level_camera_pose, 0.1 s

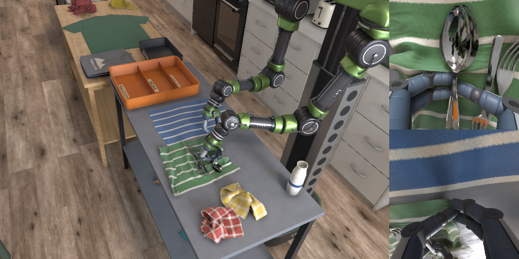R 149 1058 1197, 14 94 -31, 94 -3 35, 0, tips 0 -3 142, 12 3 144, -12 5 144. L 135 1077 1026, 0 100 0, -90 0 -43, 3, tips 0 10 129, 12 -10 130, -12 -11 130. Base. Camera 1083, 4 65 76, 100 -5 0
R537765549514594469594497535000t500500500i500500500m500500500 L534769506500600500410500457003t500500500i500500500m500500500 B500500500

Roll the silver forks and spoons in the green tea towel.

Rt500517489i500486492m500486492 L534769506500600500410500456000t500496498i500503498m500503498
